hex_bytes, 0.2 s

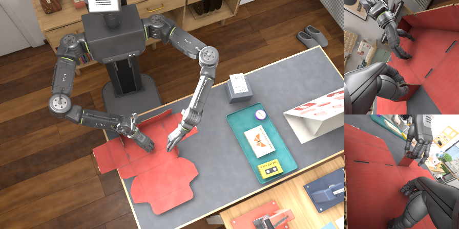R -100 1426 396, 1 100 -1, 87 -1 -50, 64, tips 12 1 104, 17 77 105, 3 78 105, -11 78 103, -23 79 90. L 52 1379 381, 13 95 -28, 91 0 42, 0, tips 17 -38 103, 18 -48 102, 6 -48 98, -11 -90 102, -24 -86 87. Base. Camera 1440, 2 93 36, 100 -3 0

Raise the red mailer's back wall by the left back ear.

8008008008008008003A28008008008008008008008008008008008008008008008877F27C97BF822809FFF800800800800800800800800800800800800800800800800800800
